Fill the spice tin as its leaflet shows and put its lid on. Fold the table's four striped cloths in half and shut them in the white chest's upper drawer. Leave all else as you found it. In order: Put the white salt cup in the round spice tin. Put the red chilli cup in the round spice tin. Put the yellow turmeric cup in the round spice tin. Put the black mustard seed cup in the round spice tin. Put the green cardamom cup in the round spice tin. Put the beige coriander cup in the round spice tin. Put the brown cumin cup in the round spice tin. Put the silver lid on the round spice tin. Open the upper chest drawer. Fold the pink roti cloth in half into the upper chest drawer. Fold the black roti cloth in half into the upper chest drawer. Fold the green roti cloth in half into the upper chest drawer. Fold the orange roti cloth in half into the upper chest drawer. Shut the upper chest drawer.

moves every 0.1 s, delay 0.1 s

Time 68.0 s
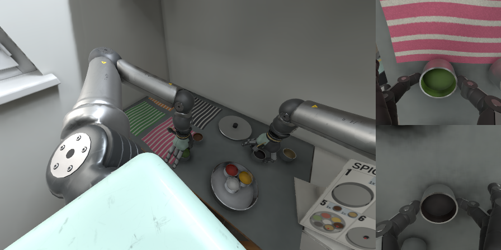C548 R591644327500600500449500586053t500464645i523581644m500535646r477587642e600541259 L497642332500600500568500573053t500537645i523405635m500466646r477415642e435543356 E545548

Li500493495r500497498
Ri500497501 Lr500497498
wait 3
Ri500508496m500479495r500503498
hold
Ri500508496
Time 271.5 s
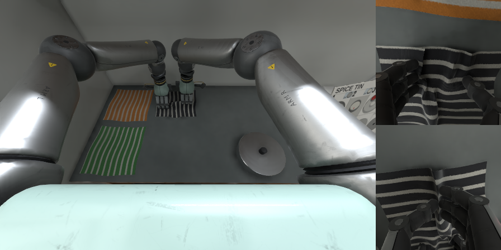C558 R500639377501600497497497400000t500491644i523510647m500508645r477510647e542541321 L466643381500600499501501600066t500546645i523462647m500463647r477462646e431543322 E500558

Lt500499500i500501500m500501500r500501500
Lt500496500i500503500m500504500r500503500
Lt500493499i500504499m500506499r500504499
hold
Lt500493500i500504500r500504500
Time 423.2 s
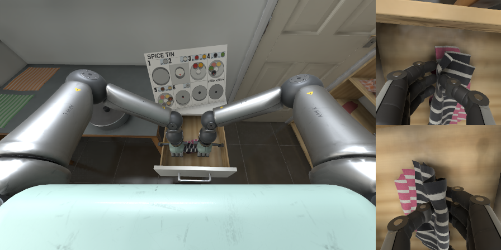C558 R523678316500600507498507400000t500491644i523511646m500509645r477511646e585564319 L488677318500600508502492600001t500509644i523489647m500491646r477489646e428562321 E500558

R502483508503500500500e503488501 L502483509502500500500
R502484509502500500500 L502484510502500500500
R502484510502500500500 L502484510502500500500
R502485511503500500500 L502484512503500500500
R502485511 L502486512
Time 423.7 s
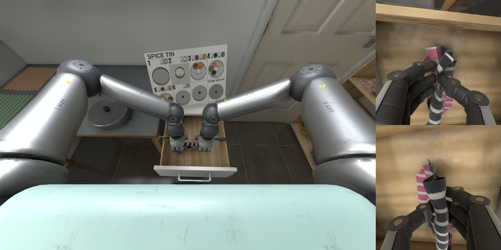C558 R524669322500599512498512401000t500491644i523511646m500509645r477511646e587558319 L489668325500599512502488599001t500509644i523489647m500491646r477489646e428556322 E500558

R502486512502500500500 L502486512502500500500e502488501
R502485513502500500500 L502486513502500500500e502487501
R502486512502500500500 L502486512502500500500
R502486512502500500500 L502486513502500500500
R502486513502500500500 L502486513502500500500
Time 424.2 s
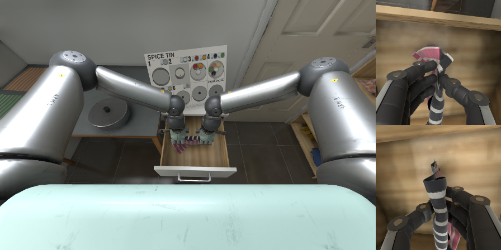C558 R526662330499599515498515401000t500491644i523511646m500509645r477511646e589553319 L490661333500599515502485599001t500509644i523489647m500491646r477489646e428551322 E500558

R502486513502500500500 L502486513503500500500
R503486513503500500500 L502486513503500500500
R503487514503500499500 L503488514503500500500
R503487514503500499500 L503488515503500500500
R502488513503500500500 L502489513502500500500
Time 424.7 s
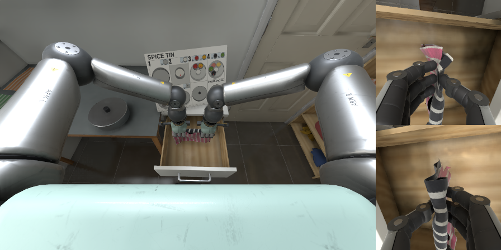C558 R527655337500598520499520402000t500491644i523511646m500509645r477511646e591548318 L492654341500598520502480598001t500509644i523489647m500491646r477489646e429546322 E500558

R502489512 L502490512502500500500
R501492509502500500500 L501492509502500500500
R500495506 L500494505
L500497502501500500500
L500499500
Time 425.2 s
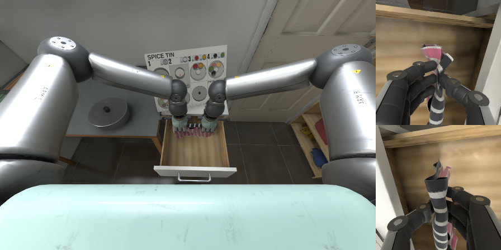C558 R528652341500597522499522403000t500491644i523511646m500509645r477511646e592546318 L492651344500597522502478597001t500509644i523489647m500491646r477489646e429544322 E500558

R500499499
hold
hold
hold
hold
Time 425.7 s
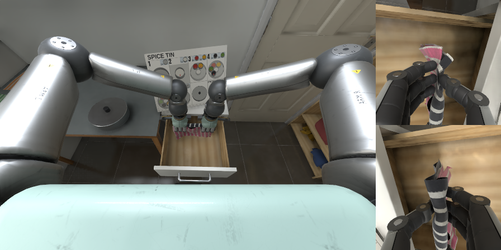C558 R528652341500597522499522403000t500491644i523511646m500509645r477511646e592546318 L492651344500597522502478597001t500509644i523489647m500491646r477489646e429544322 E500558

hold
hold
hold
hold
hold
hold
